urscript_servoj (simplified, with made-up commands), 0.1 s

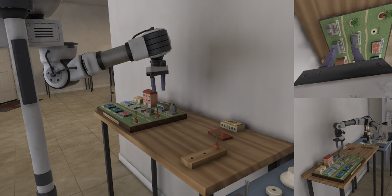R joints 43 104 -88 105 102 -91 151, 718 82 977, 1 -6 -100, -100 -3 -1, 49. Torso joints 631. Base. Camera 97 -851 1178, 49 84 -21, 86 -51 -5
servoj([0.7437, 1.8151, -1.5293, 1.8365, 1.7843, -1.5920, 2.6357])
rq_move(141)
set_torso([0.631])
set_base([0.000, 0.000, 0.0000])

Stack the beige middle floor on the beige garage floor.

servoj([0.5877, 1.8162, -1.5607, 1.6716, 1.7665, -1.6223, 2.6058])
rq_move(119)
